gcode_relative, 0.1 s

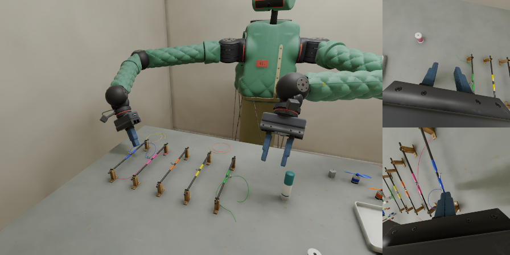R 807 -556 856, 30 43 -85, -25 -83 -50, 0. L 978 -52 960, 58 -19 -79, -31 -95 0, 40. Camera 1506 -152 1304, -87 -21 -44, -22 97 -2

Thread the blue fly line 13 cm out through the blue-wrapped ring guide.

T1 G91 G1 X0.0 Y0.0 Z-1.1 A0.0 B0.0 C0.0 S1.9
